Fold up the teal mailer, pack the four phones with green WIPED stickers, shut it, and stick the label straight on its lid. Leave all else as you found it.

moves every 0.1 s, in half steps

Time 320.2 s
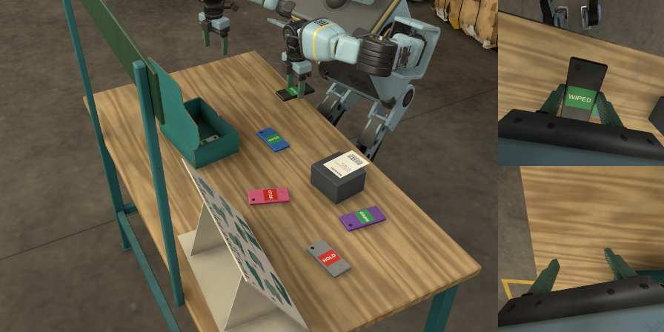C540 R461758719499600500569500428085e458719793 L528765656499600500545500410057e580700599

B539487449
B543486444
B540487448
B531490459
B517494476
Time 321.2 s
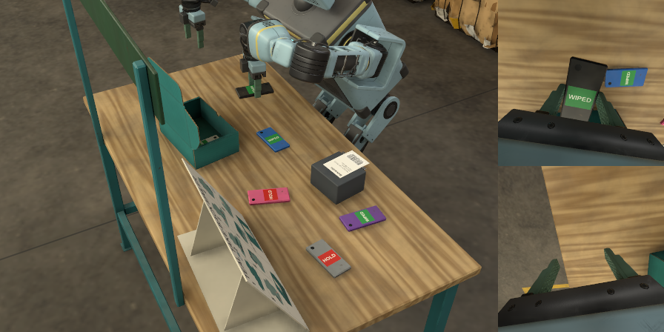C540 R442758734500600500554500416085e453719809 L496766660500600500527500404057e534700594

hold
hold
L455498484500496500500
L409496470500490500500
L389498465500486500500
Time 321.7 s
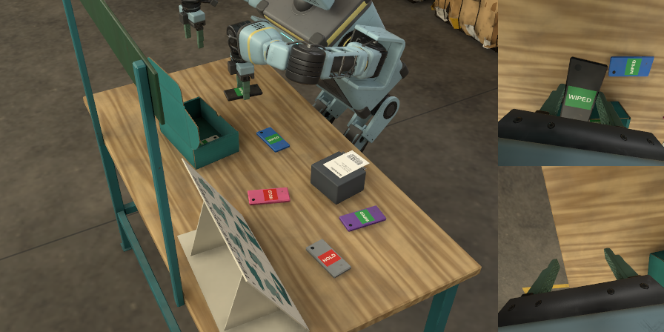C540 R442758734500600500554500416085e453719809 L484765656500600500532500405057e532702595

L387496464499482501500e468512527
L390496464499480501500e462510536
L392496463499480501500e463512539
L389498463500480503500e455516548
L392502465499480501500e454522555
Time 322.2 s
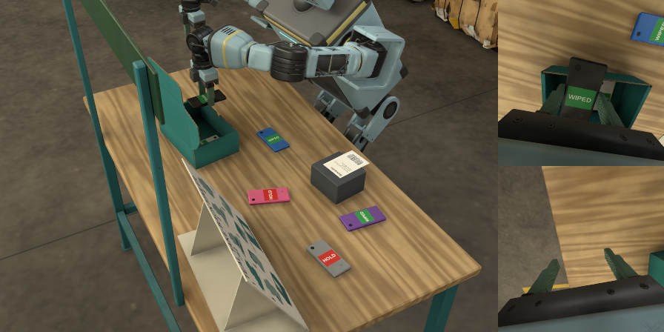C540 R442758734500600500554500416085e453719809 L454765646501600500549500413057e521707605

L406522470499484501500e455532554
L429542477499490501500e464538543
L459532485500494503500
hold
L499500499
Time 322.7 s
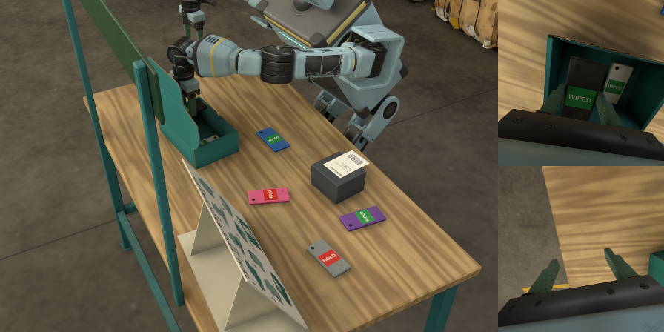C540 R442758734500600500554500416085e453719809 L442771642500600500555500416057e514714614

hold
hold
L504504493
L509514487500498500500
L506532490
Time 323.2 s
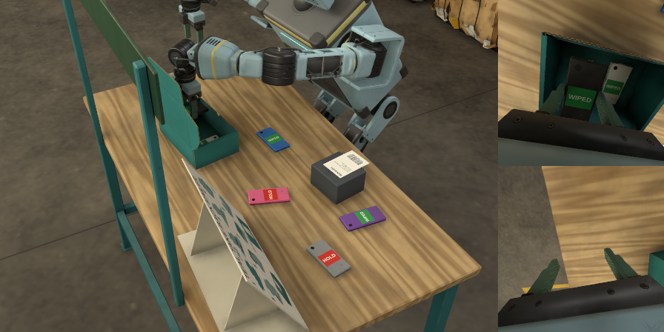C540 R442758734500600500554500416085e453719809 L443774640500600500555500417057e514714613

L503552497
L499570501
L499576501e494532500
L500564500
L500542500
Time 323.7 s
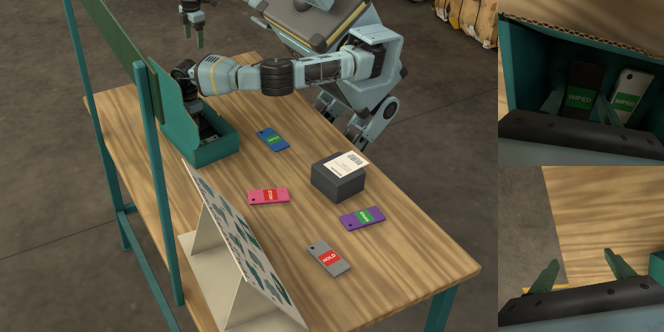C540 R442759734500600500554500416085e453719809 L443791640500600500555500417057e513722612

L500524500
L500514500500500500513
hold
hold
hold
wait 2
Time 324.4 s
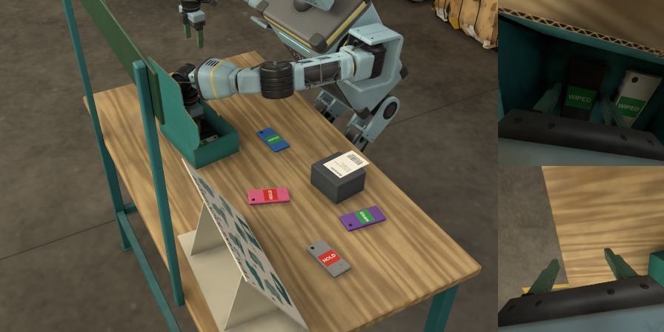C540 R442758734500600500554500416085e453719809 L443794640500600500555500417070e513725612

L500446500
L503394500500504500500
L511374499499518501500e517432493
L527390497499536499504e522438487
L555418490499556499500e539452459
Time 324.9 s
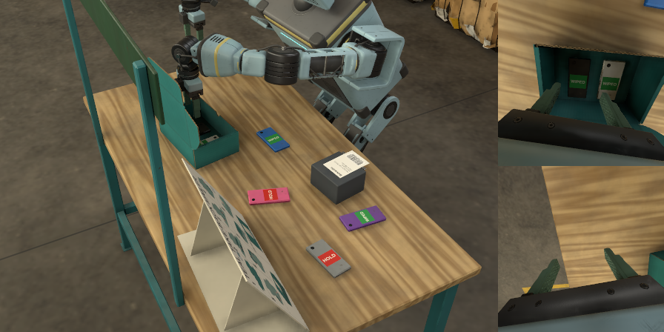C540 R442758734500600500554500416085e453719809 L447767640500600500538500408074e516712610

L584450486501570499500e557468433
L604474482501578499500e570480421
L609492482499580499505e573492423
L611500483499578499500e572500431
L611500484500578497500e574508435
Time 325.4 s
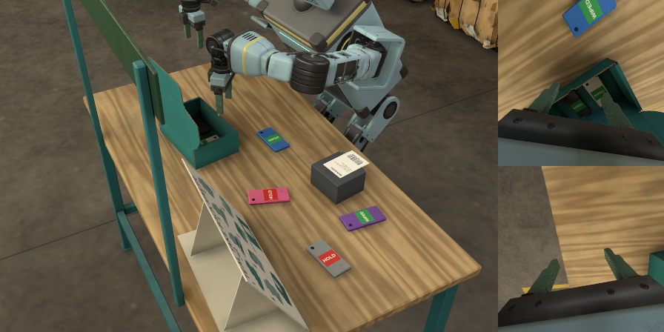C540 R442758734500600500554500416085e453719809 L475762635499600499468499405079e534707591

L611498483500578497500e576508442
L614500483500580497505e580508446
L614502483500576497500
L609508482500568497500
L591540485500542497500
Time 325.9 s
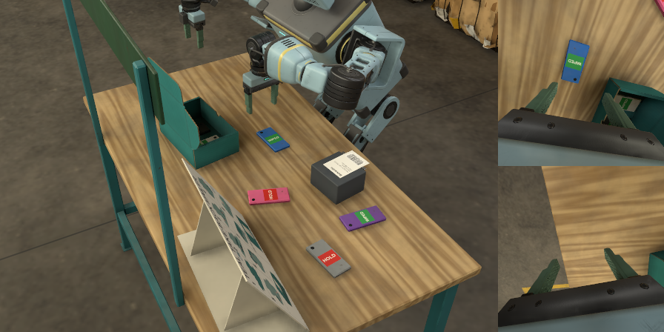C540 R442758734500600500554500416085e453719809 L504763631499600499416499447084e556710577

L567566490
L538552496501502499500
hold
hold
hold
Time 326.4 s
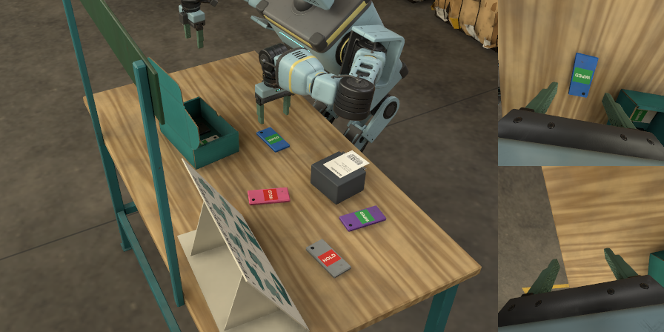C540 R442758734500600500554500416085e453719809 L511772630500600500414500449084e563716573

L500540497500498500496e499512499
L498578496500498500494
L498592496
L500586497
L500562500
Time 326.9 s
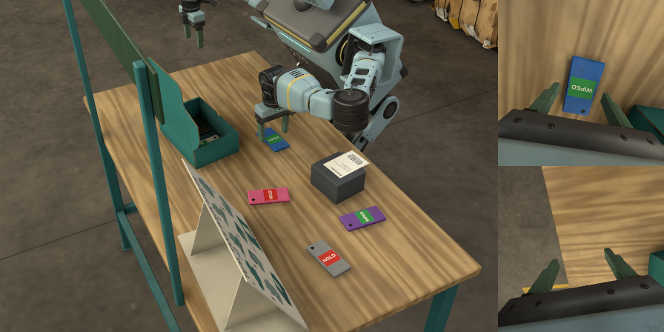C540 R442758734500600500554500416085e453719809 L511792629500600500415500448078e561725572

L500534500500500500472
L500514500
hold
hold
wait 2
L500452500500488500490e506470500
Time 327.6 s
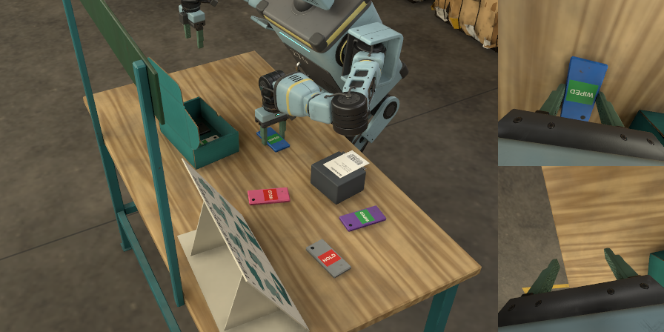C540 R442758734500600500554500416085e453719809 L511793629501600500415500447057e561728572

Re500500500 L500404500500474500500e511444502
L490386499500454500500e505438507
L476400497500436500500e496442510
L446424492500426500500
L417450488500424500500
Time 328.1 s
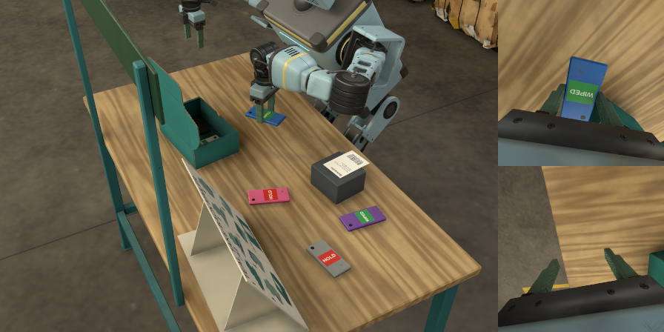C540 R442758734500600500554500416085e453719809 L503768628500600500454500411057e560713575

L402474487500428500500
L396486485500428500500e438482533
L396494485500426503500
L393496485500426503500
L393498485499426501500
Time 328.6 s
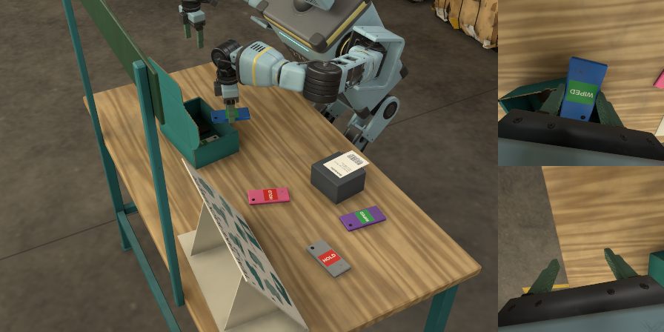C540 R442758734500600500554500416085e453719809 L475765624501600501522500402057e542710584

L394502484499430501500
L406522486499446501500e440512546
L427540489500466503500e451520537
L456532493500482503500e473516521
L484514497
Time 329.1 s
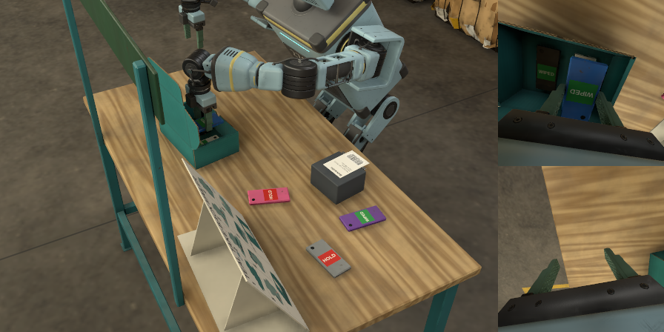C540 R442759734500600500554500416085e453719809 L455771621500600501556500417057e528713595

hold
hold
hold
hold
L500518500
L500540500
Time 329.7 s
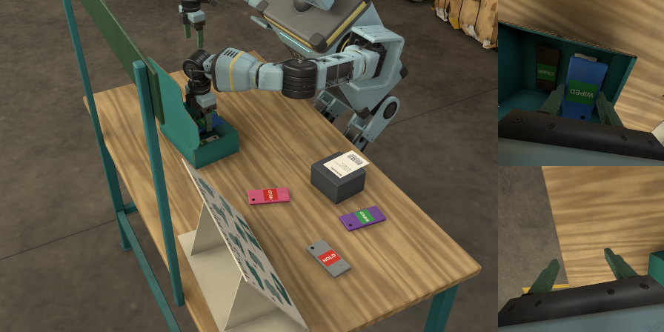C540 R442758734500600500554500416085e453719809 L456773621500600500555500417057e528714595

L500564500
L500576500
L500566500
L499542501e497518500
L500524500e499502501
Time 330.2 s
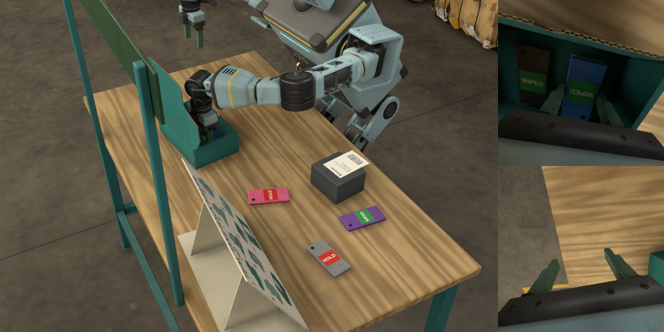C540 R442758734500600500554500416085e453719809 L456789621500600500555500417057e527723594

L500514500500500500513e499502501
hold
hold
hold
hold
hold
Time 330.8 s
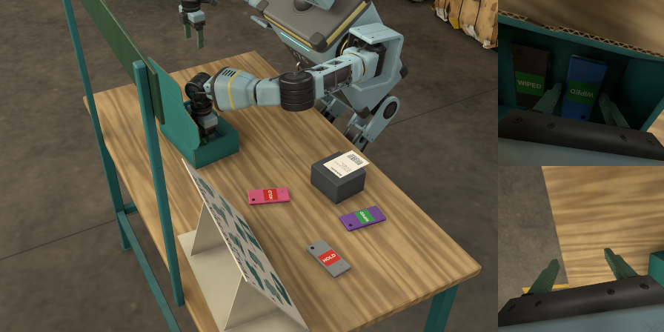C540 R442758734500600500554500416085e453719809 L456791621500600500555500417070e526723594

L500448500
L504398498
L515382489e522438493
L534398477
L561428455
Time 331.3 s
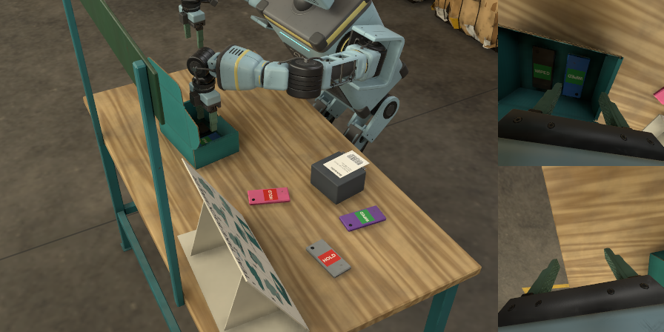C540 R442758735500600500554500416085e453718809 L461766617499600500555500417070e531712592

L584462438499502499503
L596484428499504499500e594492439
L599494428501506499500e601498443
L599500428501506499500e607506448
L599500428500506500500e608510457
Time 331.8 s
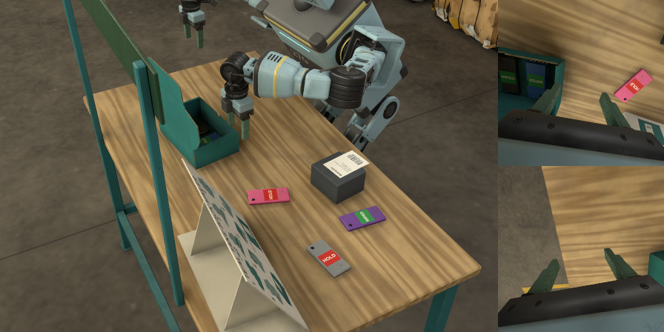C540 R442758734500600500554500416085e453719809 L487763598499600500552500414073e557710576

L599502428500506500500e610518464
L599500428500506497504e606516474
L596498428500508497500
L596500428
L599500428500506500500
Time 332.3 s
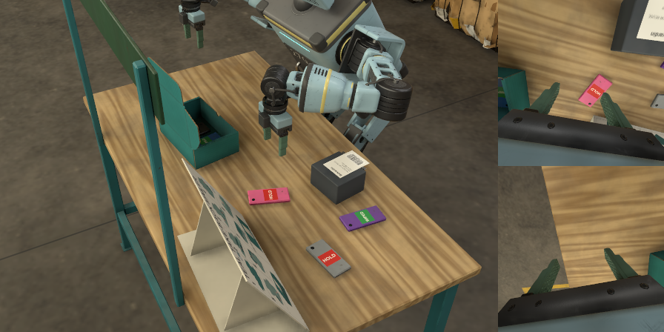C540 R442758734500600500554500416085e453719809 L514763579499600500546500411077e587715570

L598498429499508499503
L596498428499506499500
L596500428501506499500
L598500429501506499500
L599498428499506499503
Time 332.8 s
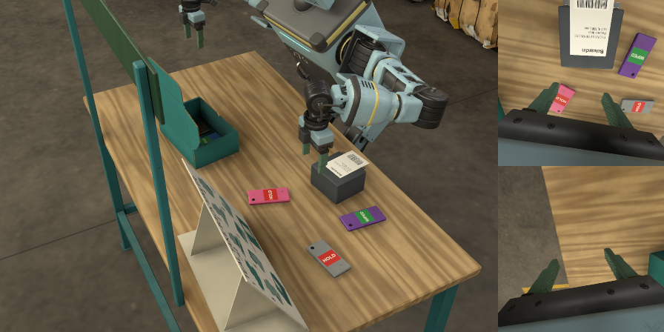C540 R442758734500600500554500416085e453719809 L541762559499600501540501409083e612724573

L599498428499506499500
L596500428499506499500
L598502426
L594510431
L575538443
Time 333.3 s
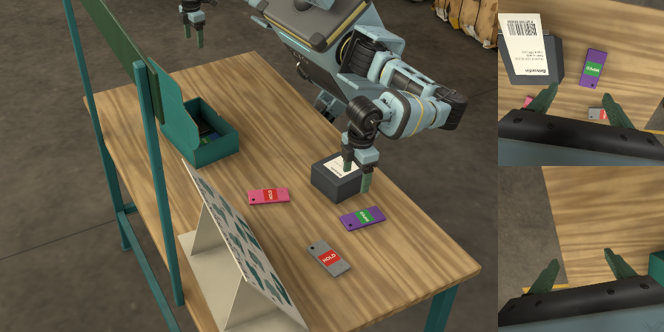C540 R442758734500600500554500416085e453719809 L567764541500600500538500407083e628730579

L553562459
L526548480
L508518494
hold
hold
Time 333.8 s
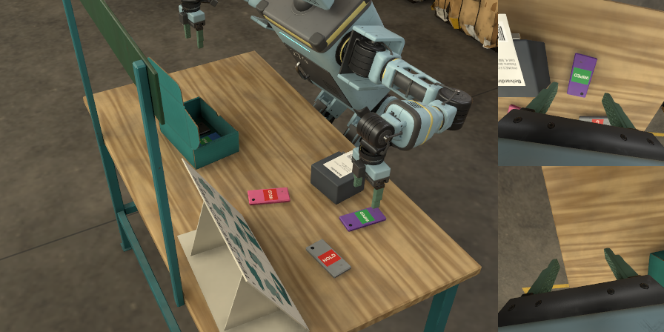C540 R442758734500600500554500416085e453719809 L572772537500600500538500407083e632732582

L500540500500502500497
L500578500500504500495
Re499500499 L500594500e507514507
L500586500
L500562500
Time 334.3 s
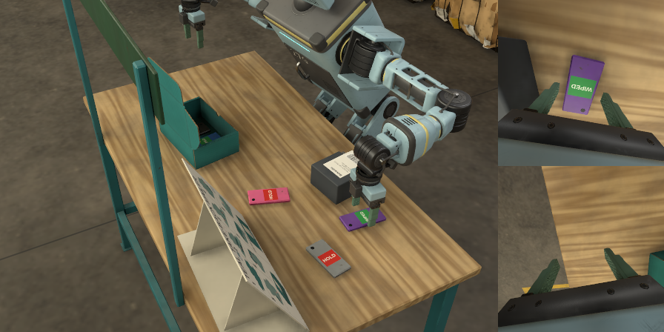C540 R442758734500600500554500416085e453719809 L572792537500600500536500407078e633734583

L501536501500500500472
L500512500
L500504500
hold
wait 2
L500448500500500500490
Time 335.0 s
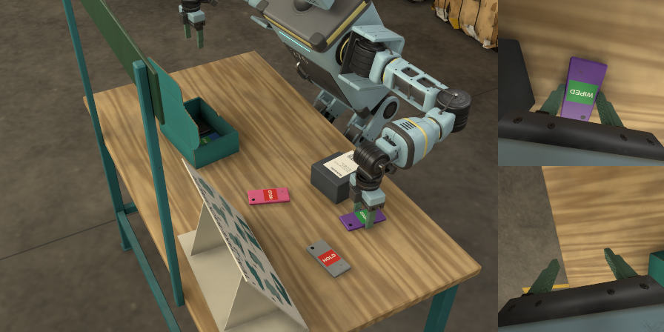C540 R442758734500600500554500416085e453719809 L572793537501600500536500407057e633734583

L496396502
L480380517500498500500
L461396535
L434428554500496500500
L414462570
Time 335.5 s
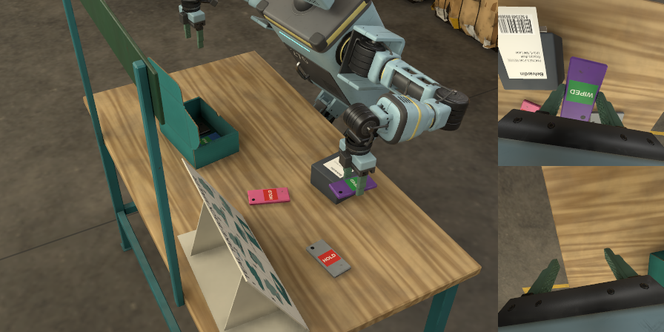C540 R442758734500600500554500416085e453719809 L561768545500600499538499408057e629731580

L403482579500496500500
L403490579501494501500
Re501500501 L403494579501494501500e433472473
L403494579501494501500
L403494579
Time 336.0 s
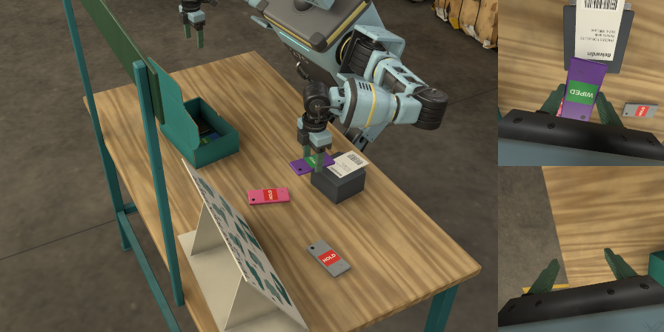C540 R442758734500600500554500416085e453719809 L535766567500600500543500410057e612725573

L401498581500496500500
L401498578500494500500e400466486
L403496579501494501500
L404496578501496501500
L404500578501496501500
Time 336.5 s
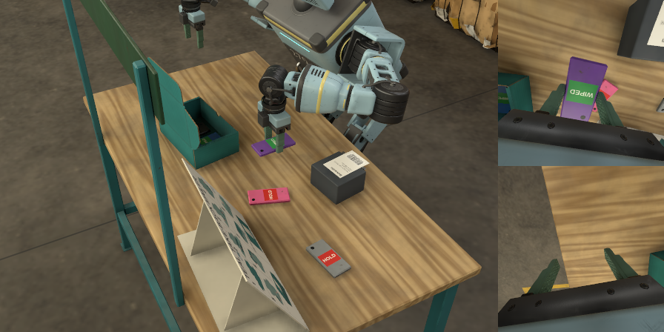C540 R442758734500600500554500416085e453719809 L508766588500600500547500412057e585717569

L403500579500494500500e388478515
L401498578499494501500e387476525
L404498578499496501500e390480533
L404500578501496501500e392490540
L404498578501494501500e395492549
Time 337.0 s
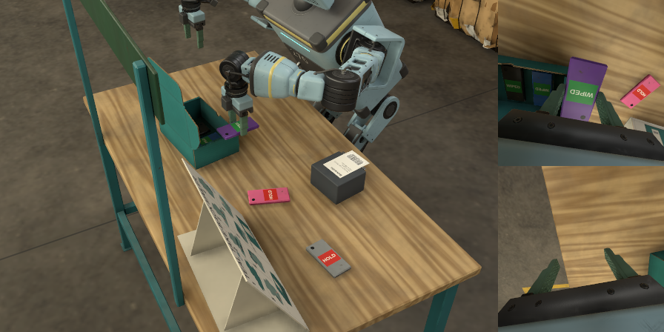C540 R442759734500600500554500416085e453719809 L481766610501600500551500414057e554712577

L403498577e397492559
L401494578499496501500e399494568
L403496579499494501500e403500577
L403496579e407500586
L405502574500498503500e418504590
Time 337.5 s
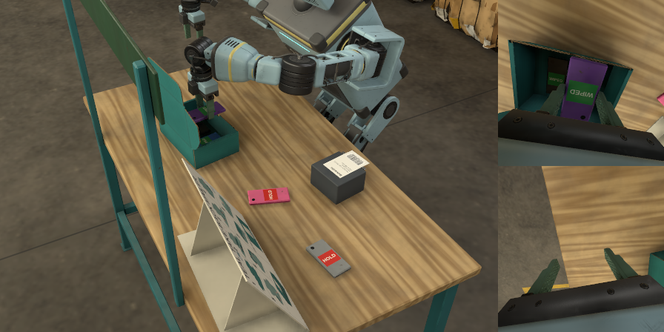C540 R442758734500600500554500416085e453719809 L455765631501600500555499416057e527711597

L415522566e426518587
L432542552e445528571
L461532529
L486512506
hold
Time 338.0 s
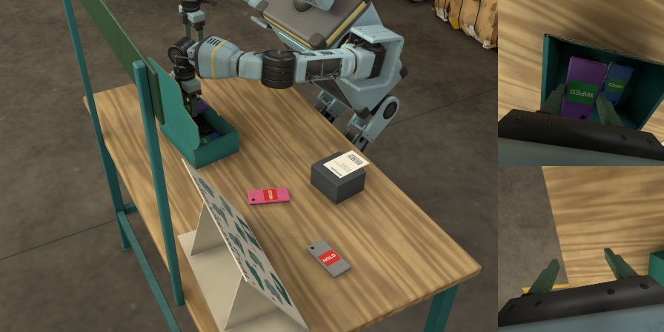C540 R442758734500600500554500416085e453719809 L443771641500600500555500417057e514716612

hold
hold
hold
L500520497
L500542497
L501564499501498499500
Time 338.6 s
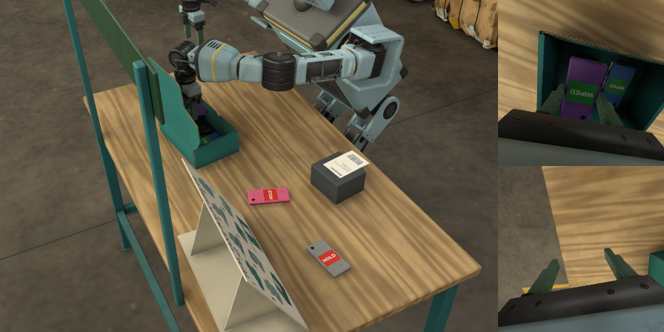C540 R442758734500600500554500416085e453719809 L443776640500600500555500417057e514718612

L500574500
L500564500500500500500
L500544500
L500524500
L500514500500500500513
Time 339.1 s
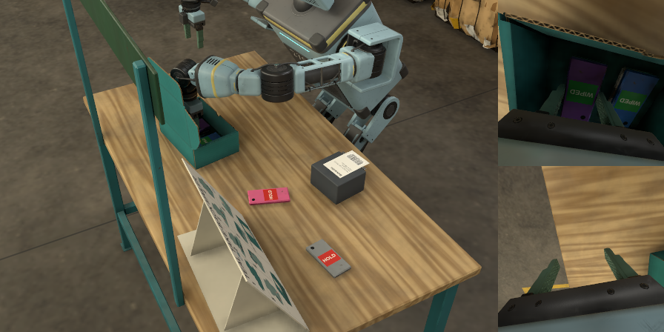C540 R442758734500600500554500416085e453719809 L443790640500600500556500417057e513726611

Le501494501
hold
hold
hold
hold
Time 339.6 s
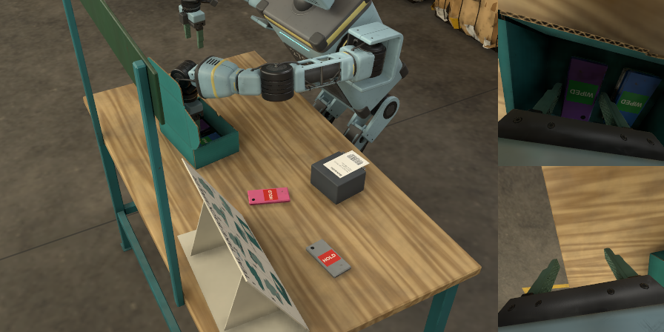C540 R442758734500600500554500416085e453719809 L443791640500600500555500417070e513726611

R487480454503530497494 L504448501
R475458408505560491488 L509396502
R471450386505572488500 L511376497e514432496
R471452388502572489494 L518386489500504500496e517436493
R469450390501572487500e475450392 L525394472499530501500e528446477
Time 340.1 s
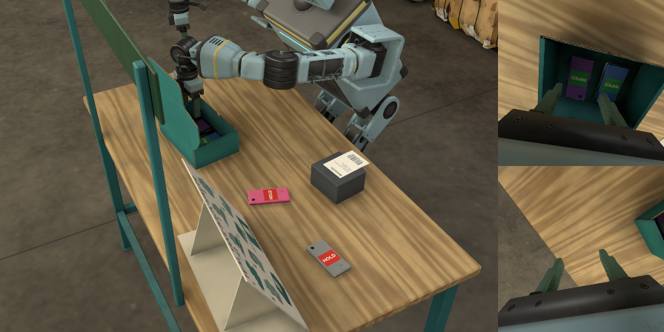C540 R436749713508600502508501400067e443707787 L445767639499600500555500416066e516713610

R471450388499572489494e484454395 L534414447499558501497e542464459
R469450384498572490500e492460397 L540432428500572503500e548474446
R469452384497572489494e498468400 L543446421501574501496e553484443
R466452384494572489500e505472401 L543448418501576501500e553488446
R464456387492570491496e510478402 L542450420501576501496e551492452
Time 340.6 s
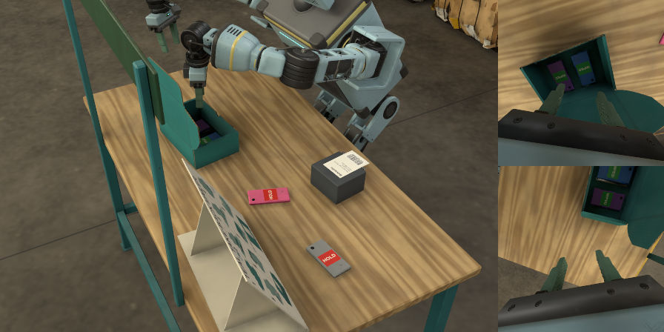C540 R427736682518598492444503417055e441697758 L456748621497600502494502400059e529706596

R452466391491562492500e514488400 L543452421501574501500e548494457
R443480396493554493500 L542452422501572501497e545494465
R445502414494534498500 L537458431501564501500e537494474
R452520433497512500500 L531464442501556501500
R457530449 L525466448503550500500
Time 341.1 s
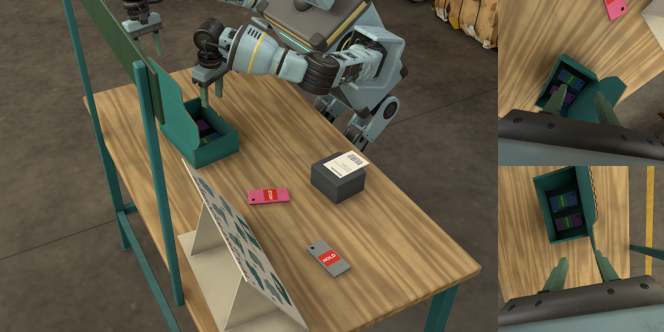C540 R414733657518596481417504445051e446698730 L467736602497600506437503423052e540705587

R471522466 L506468433501546499500
R488510487 L480470420500542500500
L458488439500528500497
L444514469
L437530481
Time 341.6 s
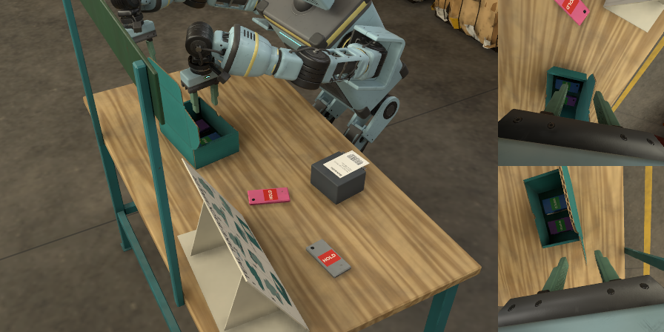C540 R411736652517597481417504445051e448701721 L461732586499600509417504445049e532704594

L451524489
L477510496
hold
hold
R499506501 L500506500
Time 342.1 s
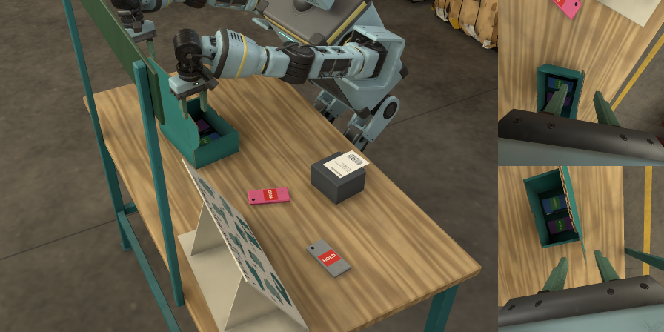C540 R411736652517597481417504444051e448701721 L455735584499600508417504445049e525705602

R496530507 L499530501
R497556513500500500494 L501556501500500500495e522524463
R498562509 L501564501
R499554504500500500460 L501554501501500501460
R501532501500500500460 L501532501501500501460
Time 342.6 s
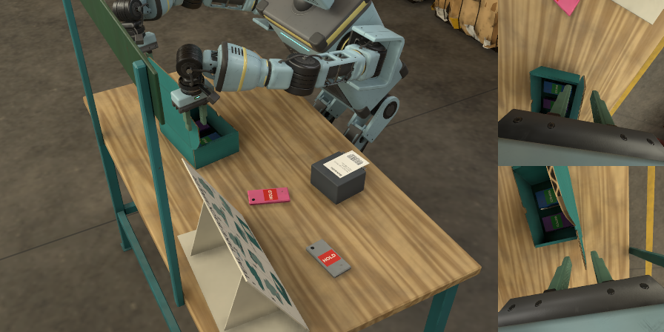C540 R410748654517597481417504444030e443706728 L455747585499600508417503445030e529711594

R500510500500500500470 L501510499500500500470
R500500500 L500500500
hold
hold
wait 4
R503500500
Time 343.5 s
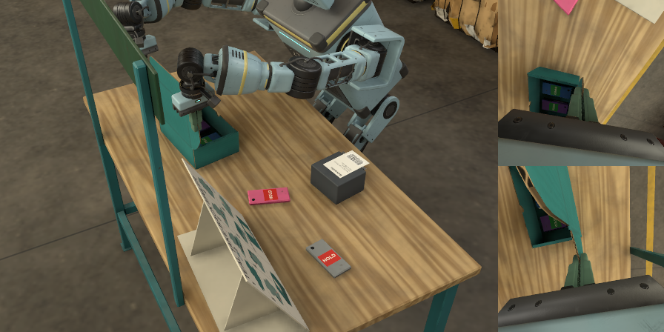C540 R410749654517597481417503445002e443706729 L455749585499600507417503445002e529712594

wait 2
R501500499
hold
R503500500500504500500 L503500503500496500500
R512500505497522503500 L510500509499478501500
R523502510496544507500 L519502517496458504500
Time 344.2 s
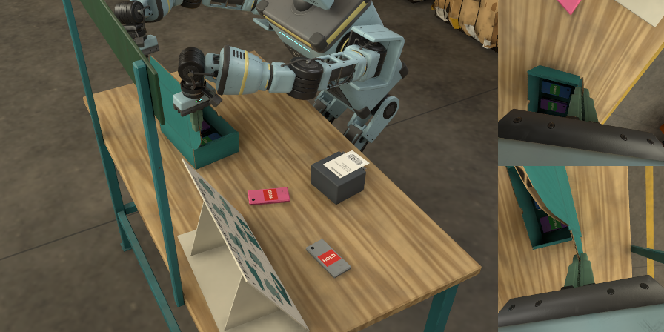C540 R411749655515597479413503451002e442705732 L456749585498600507421502439002e531712592

R529502512495554506500 L523502523496446507500
R529504510495554506500e499468558 L523504526498444506500e541496472
R529504507493554505500 L520504526499444507500e534492477
R529506504493556505500 L519504527499444507500e530494481
R528506501493556505500 L514506529499444507500e522494487
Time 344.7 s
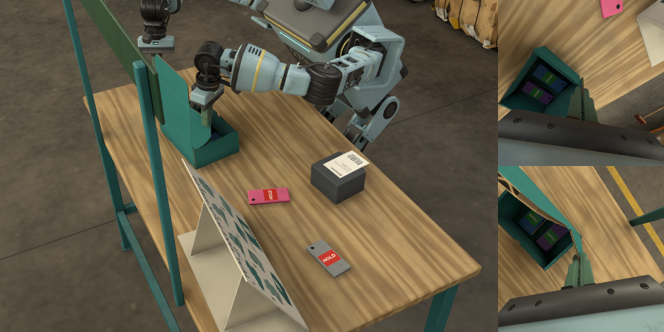C540 R419750658496596471400495500002e442697748 L462749592488599499461495408002e543711583

R530506500492556503500e505484518 L512506529502444507500
R530508497492554503500e502494510 L509506529502444507500
R527508494492554503500e500500500 L506506529502444510500
R526508491490554502500e498506493 L503506530502444510500
R525508490489556503500e498508485 L502508528502444510500
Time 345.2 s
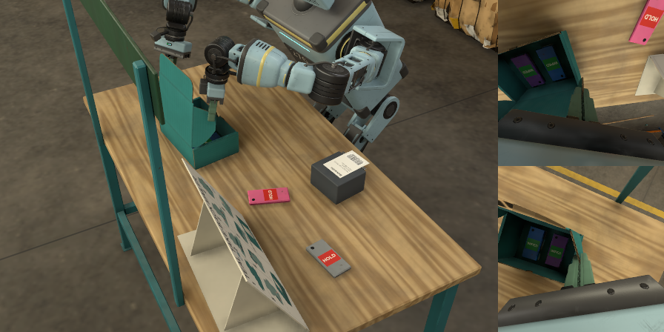C540 R427751657477593471414494550002e443694750 L464750600482598492513494401002e546709582

R523508486487554502500e506494476 L499506528505444510500
R522508485489554501500e505496470 L497506527505446510500
R520508483487554502500e502506464 L493506526506446511500
R517510483486550504500 L494508524504448514500
R517516493484530512500 L504514520497468519500
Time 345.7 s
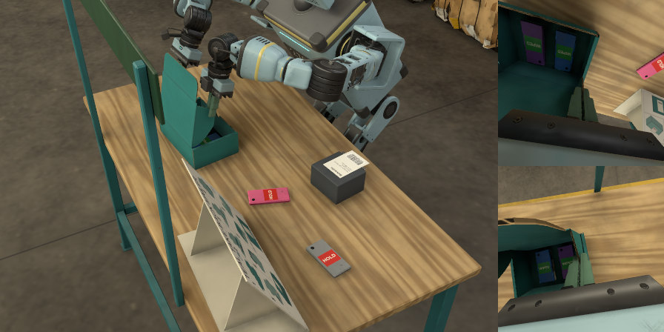C540 R433752654461589476449501586002e444694743 L463752607477596484560501420002e545708583

R517522505483510522500e496506507 L514520515487490523500
R516526512483502525500e488522511 L519524512483500525500
R516528512483500525500e488522508 L521526513483500525500
R515528510485500526500 L519528512483500525500
R513530512485500526500 L516528512483500525500
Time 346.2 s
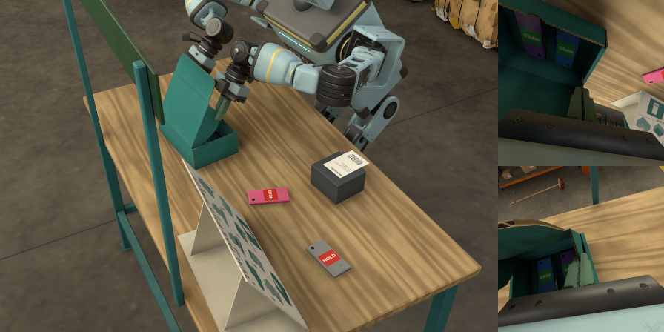C540 R438759656440572464452505588002e442697744 L468759610454583469563505422002e552710579

R512530511485500526500 L515528510484500524500
R512532511483500528500 L513530509483500525500
R509534508482502527500 L512532508483500525500
R509532505483502525514e496526465 L510530506484500524500
R504520504491500513500 L506516505492500515500
